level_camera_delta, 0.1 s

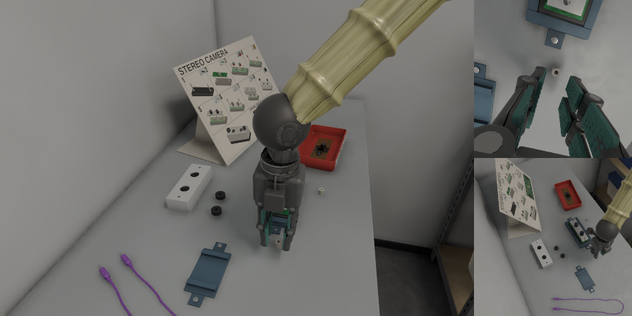R 56 441 423, 0 100 0, 95 0 -30, 28. Camera 498, -3 54 84, 100 5 0

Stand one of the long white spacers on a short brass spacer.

R500511500
